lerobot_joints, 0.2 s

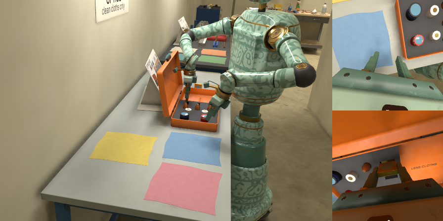R joints 75 27 -100 106 -139 92 -101, 375 -84 88, 0 0 -100, -40 -92 0, 50. L joints 43 75 -64 123 85 -67 19, 374 295 125, 23 -25 -94, -73 -68 0, 48. Torso joints 429. Base. Camera 901 1540 726, -22 -89 -40, -97 22 5
{"right_j1.pos": 74.5, "right_j2.pos": 27.2, "right_j3.pos": -100.2, "right_j4.pos": 106.5, "right_j5.pos": -139.4, "right_j6.pos": 92.1, "right_j7.pos": -100.7, "right_grip.pos": 45, "left_j1.pos": 43.1, "left_j2.pos": 74.9, "left_j3.pos": -64.4, "left_j4.pos": 123.2, "left_j5.pos": 85.2, "left_j6.pos": -67.2, "left_j7.pos": 19.4, "left_grip.pos": 44, "t1.pos": 428.7, "forward.pos": 0.0, "left.pos": 0.0, "turn_left.pos": 0.0}

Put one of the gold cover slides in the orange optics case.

{"right_j1.pos": 73.9, "right_j2.pos": 27.0, "right_j3.pos": -100.4, "right_j4.pos": 106.0, "right_j5.pos": -139.9, "right_j6.pos": 91.4, "right_j7.pos": -100.4, "right_grip.pos": 36, "left_j1.pos": 43.1, "left_j2.pos": 75.0, "left_j3.pos": -64.4, "left_j4.pos": 123.2, "left_j5.pos": 85.2, "left_j6.pos": -67.1, "left_j7.pos": 19.3, "left_grip.pos": 44, "t1.pos": 428.8, "forward.pos": 0.0, "left.pos": 0.0, "turn_left.pos": 0.0}
